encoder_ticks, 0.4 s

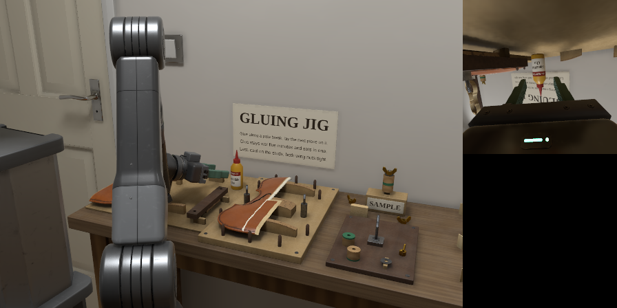R joints -35 39 113 -110 61 -28, 576 169 68, 88 -39 -28, 40 92 -1, 56. Torso joints 302. Base. Camera -416 -460 507, 82 48 -31, 50 -86 -1
1645,2487,3338,796,2747,1732,56,302,0,0,2048

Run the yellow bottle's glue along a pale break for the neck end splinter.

1654,2489,3335,787,2742,1737,56,302,0,0,2048
